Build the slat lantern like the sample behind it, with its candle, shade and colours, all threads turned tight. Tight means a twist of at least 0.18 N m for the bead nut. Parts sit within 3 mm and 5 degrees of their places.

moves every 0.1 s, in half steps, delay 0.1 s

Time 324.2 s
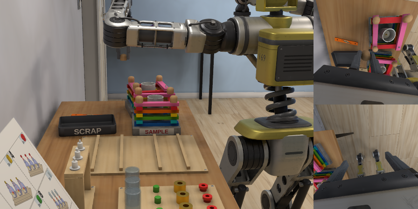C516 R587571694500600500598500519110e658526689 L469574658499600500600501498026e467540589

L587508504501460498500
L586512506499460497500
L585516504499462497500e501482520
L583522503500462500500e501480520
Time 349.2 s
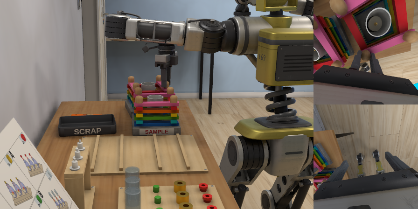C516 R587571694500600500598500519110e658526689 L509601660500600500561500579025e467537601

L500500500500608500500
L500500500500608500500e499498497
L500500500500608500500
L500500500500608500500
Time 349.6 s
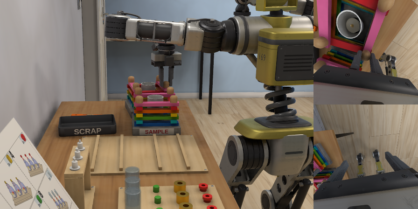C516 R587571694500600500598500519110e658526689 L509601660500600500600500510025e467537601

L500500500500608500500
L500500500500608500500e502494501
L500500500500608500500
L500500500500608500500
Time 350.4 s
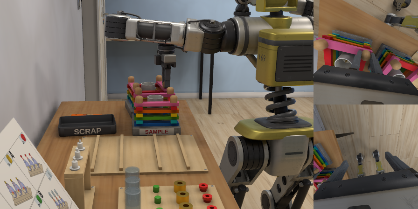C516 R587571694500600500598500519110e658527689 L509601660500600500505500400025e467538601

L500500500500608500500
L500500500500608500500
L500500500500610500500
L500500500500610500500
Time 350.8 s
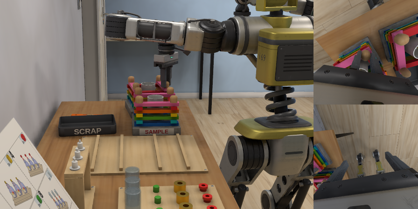C516 R587571694500600500598500519110e658526689 L509601660500600500431500428025e467538601

L500500500500608500500e499498497
L500500500500608500500
L500500500500608500500
L500500500500600500500
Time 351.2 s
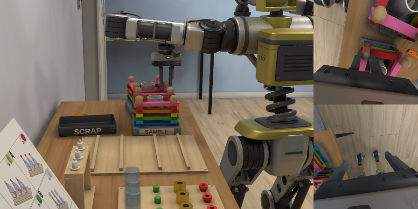C516 R587571694500600500598500519110e658526689 L509601660500600500400500501025e467538601

L500500500500562500500
L500500500500522500500
hold
hold
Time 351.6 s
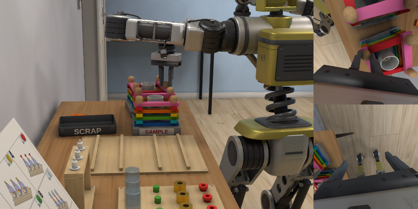C516 R587571694500600500598500519110e658526689 L509601660500600500408500538025e467538601

L500500500500500500511
hold
hold
hold
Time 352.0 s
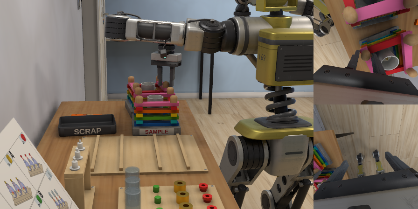C516 R587571694500600500598500519110e658526689 L509601660500600500408500538036e467538601

L500500500500494500500
L500500500500456500500e499496497
L500500500500414500500
L500500500500396500500
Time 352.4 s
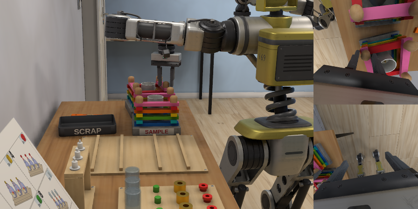C516 R587571694500600500598500519110e658526689 L508601660500600500401500516036e467538601

L500500500500392500500e499498497
L500500500500392500500
L500500500500392500500
L500500500500392500500
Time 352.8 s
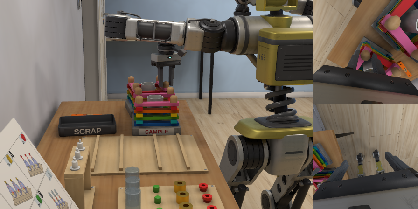C516 R587571694500600500598500519110e658526689 L509601660500600500420500440036e467537601

L500500500500392500500e502492501
L500500500500392500500
L500498500500392500500
L501500498498392499500
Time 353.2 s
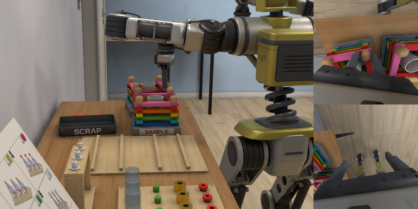C516 R587571694500600500598500519110e658527689 L509601660500600500489500401036e467537601

L500502500500392500500
L499500502500392500500
L500500500500392500500
L500500500500392500500e499494497
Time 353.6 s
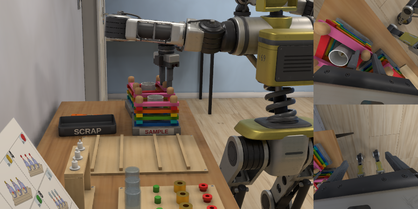C516 R587571694500600500598500519110e658527689 L509601660500600500572500430036e467538601

L500500500500392500500
L500500500500392500500
L500500500498392499500
L500500500500392500500
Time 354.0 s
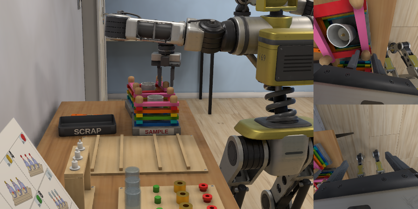C516 R587571694500600500598500519110e658526689 L508601660500600500600500504036e467537601

L500500500500392500500e499496497
L500500500500392500500
L500500500500392500500
L500500500500392500500
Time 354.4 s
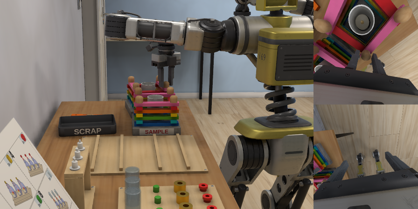C516 R587571694500600500598500519110e658526689 L508601660500600500573500568036e467537601

L500500500500392500500
L500500500500392500500e502494501
L500500500500392500500
L500498500500392500500
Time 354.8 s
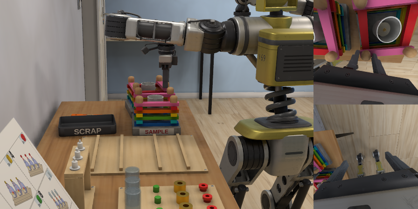C516 R587571694500600500598500519110e658527689 L508601660500600500500500600036e467537601

L500500500500400500500
L500500500500436500500
hold
hold
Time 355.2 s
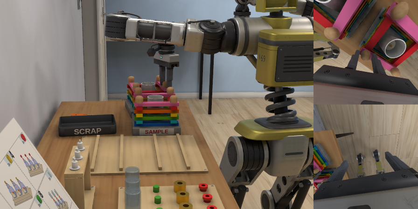C516 R587571694500600500598500519110e658527689 L508601660500600500445500583036e467537601

L500502500500500500464
hold
L500500500
hold
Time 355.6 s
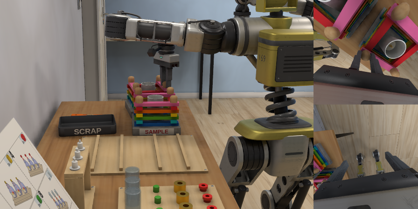C516 R587571694500600500598500519110e658527689 L508601660500600500445500583026e467537601

L500500500500508500500
L500500500500546500500
L500500500500586500500e501496503
L500500500500604500500
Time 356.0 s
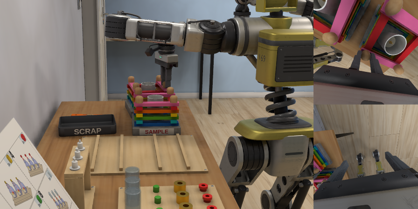C516 R587571694500600500598500519110e658527689 L508601660500600500466500594026e467538601

L500500500501608498500
L500500500501608498500
L500500500500608500500
L500500500502608501500e502492501
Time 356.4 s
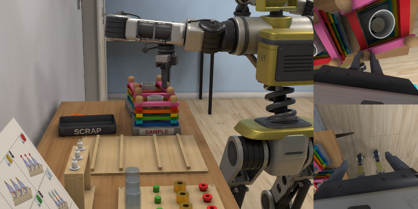C516 R587571694500600500598500519110e658526689 L508601660500600500544500590026e467538601

L500500500502608501500
L500500500500608500500
L501500498500608500500
L501500498500608500500
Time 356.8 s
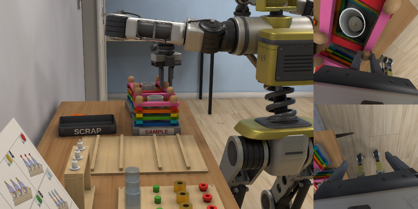C516 R587571694500600500598500519110e658526689 L509601660500600500598500520026e467537601

L501500498500608500500
L500500500500608500500
L500500500500608500500e500496500
L500500500500608500500
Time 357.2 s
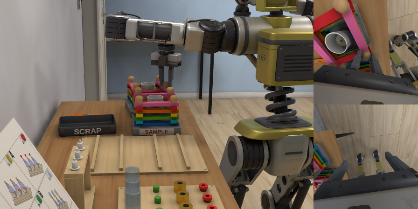C516 R587571694500600500598500519110e658526689 L509601660500600500587500451026e467538601

L500500500500608500500
L498500499500608500500
L498500499500608500500
L498500499500608500500e502494501
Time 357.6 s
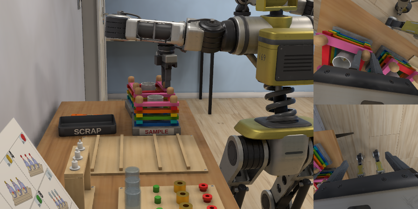C516 R587571694500600500598500519110e658526689 L509601660500600500525500403026e467538601

L500500500500608500500
L500500500500610500500
L500500500500610500500
L500500500500610500500
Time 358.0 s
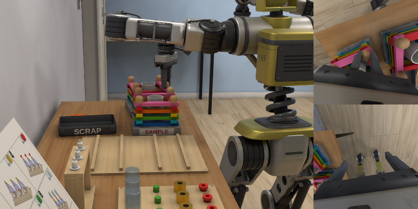C516 R587571694500600500598500519110e658527689 L509601660500600500447500415026e467537601

L500500500500610500500
L500500500502612501500e502496501
L500500500502612501500
L500500500500610500500
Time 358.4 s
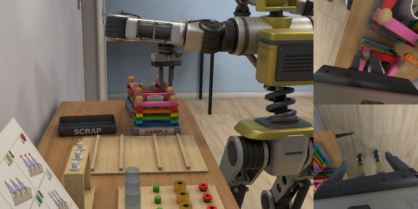C516 R587571694500600500598500519110e658526689 L509601660500600500401500490026e467537601

L500500500498604499500
L500500500500568500500
hold
hold
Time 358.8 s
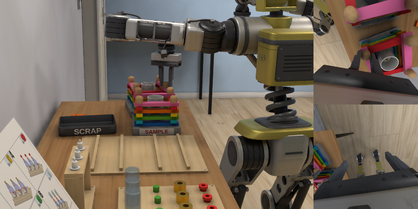C516 R587571694500600500598500519110e658526689 L509601660500600500407500538026e467538601

hold
L500500500500502500510
hold
hold
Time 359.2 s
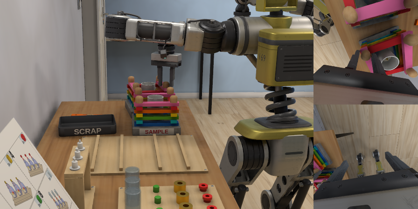C516 R587571694500600500598500519110e658526689 L509601660500600500408500538036e467538601

hold
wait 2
L500480500
L500456500
L500434500
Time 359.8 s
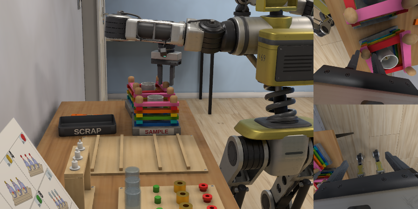C516 R587571694500600500598500519110e658527689 L508598660500600500408500539036e467538601

L500422500e503478499
L500418500e504472501
L500422500
L500436500
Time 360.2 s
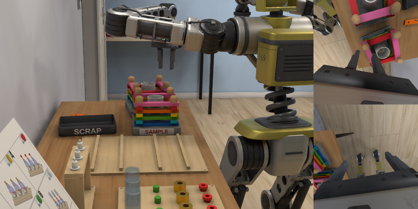C516 R587571694500600500598500519110e658526689 L509579660500600501408500539036e468532600

L500456500
L500478500
hold
hold
